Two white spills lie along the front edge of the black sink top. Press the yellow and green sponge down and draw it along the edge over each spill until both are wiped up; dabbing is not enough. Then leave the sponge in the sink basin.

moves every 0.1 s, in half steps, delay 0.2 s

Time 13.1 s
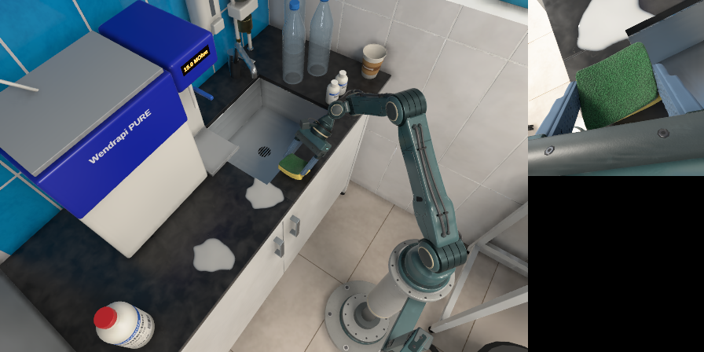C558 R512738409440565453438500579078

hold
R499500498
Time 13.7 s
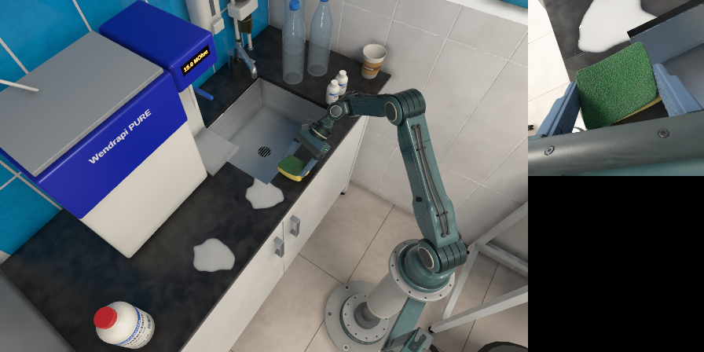C558 R511739408440564453438500579078

R468532447
R461516441
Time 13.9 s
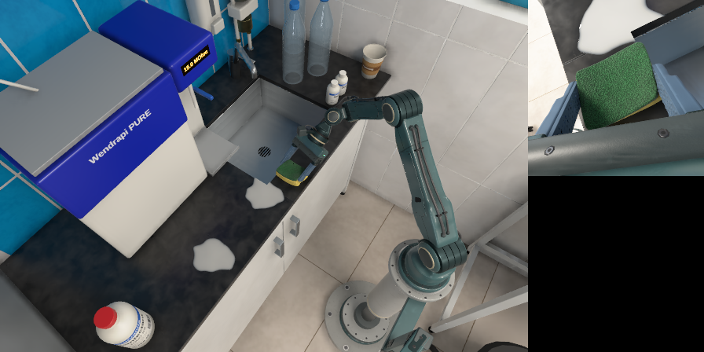C558 R509743404440564453438500579078

R455506438
R452504435
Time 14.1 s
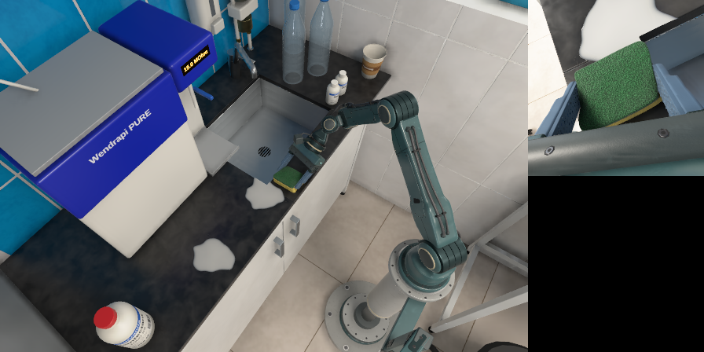C558 R506745399440564453438500579078

R452504435
R452502437
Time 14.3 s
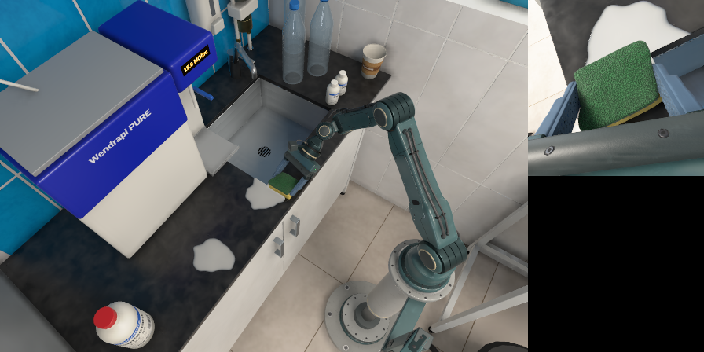C558 R501746393440564453438500579078

R453502437
R453502437
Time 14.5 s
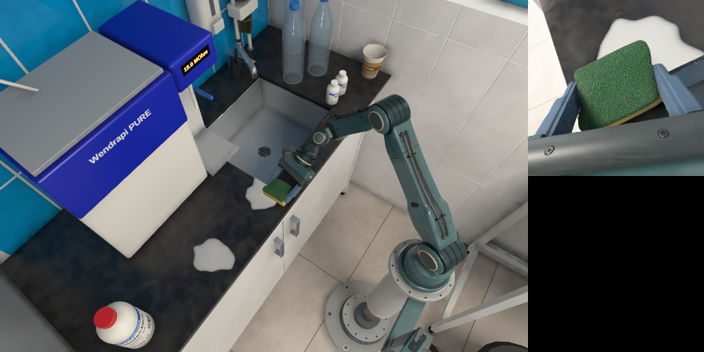C558 R497746387440564453438500579078

R452502435
R450502434
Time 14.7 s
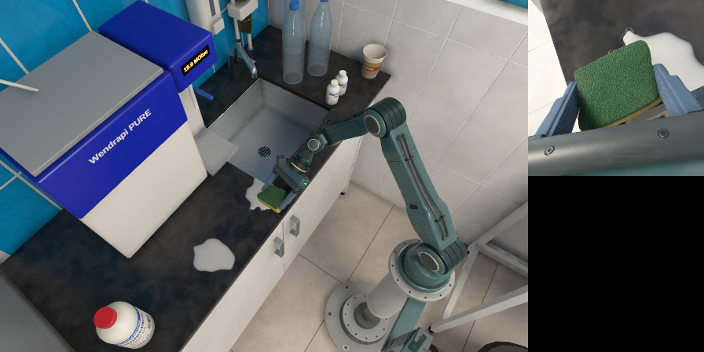C558 R491746379440564453438500579078

R452502437
R452502435
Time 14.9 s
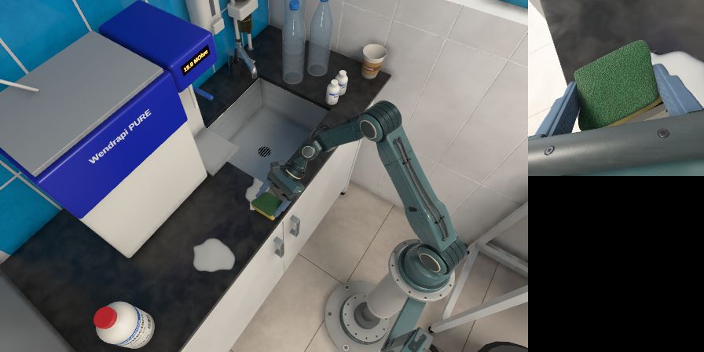C558 R486746373440564453438500579078

R452502435
R452502435
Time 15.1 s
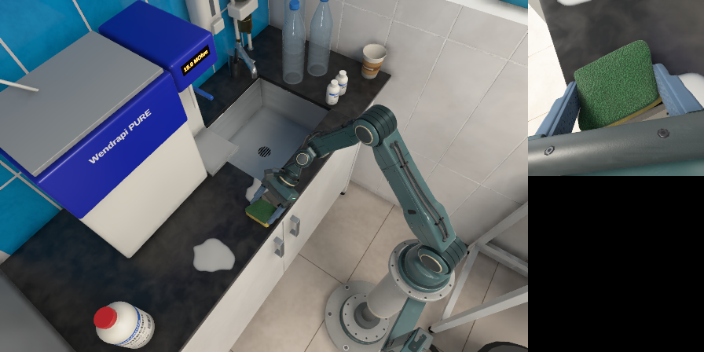C558 R483746369440564453438500579078

R453502437
R453502437
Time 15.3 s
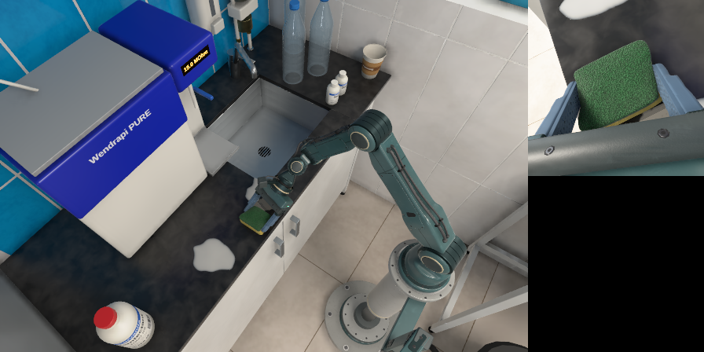C558 R478746362440564453438500579078

R452502437
R450502434
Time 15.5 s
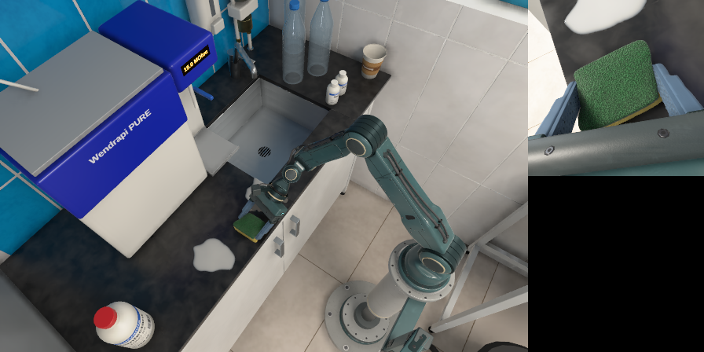C558 R473746355440564453438500579078

R450502434
R452502435
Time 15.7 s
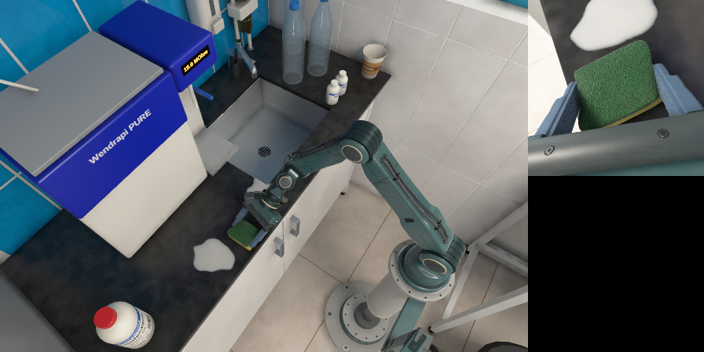C558 R468746349440564453438500579078

R452502437
R452502437
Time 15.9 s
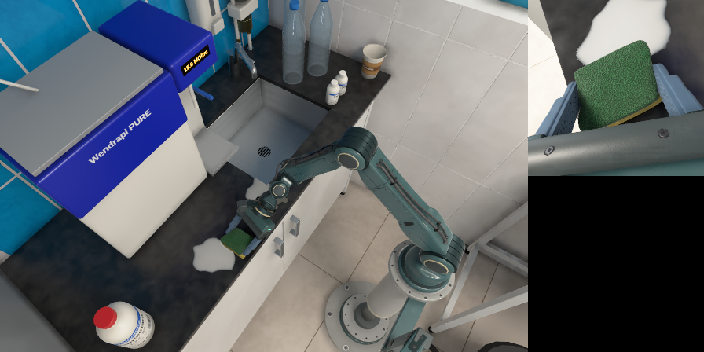C558 R464746344440564453438500579078

R452502435
R452502435
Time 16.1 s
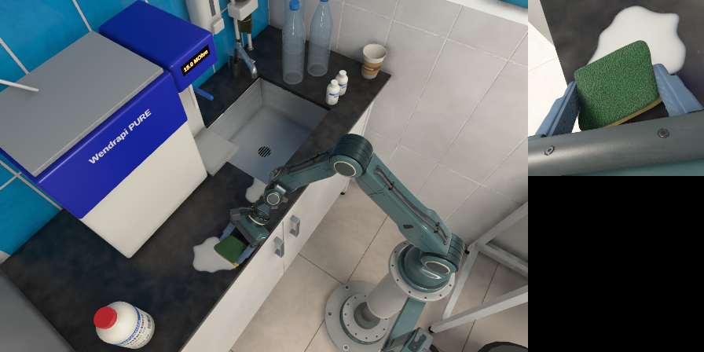C558 R458746336440564453438500579078

R452502435
R452502437
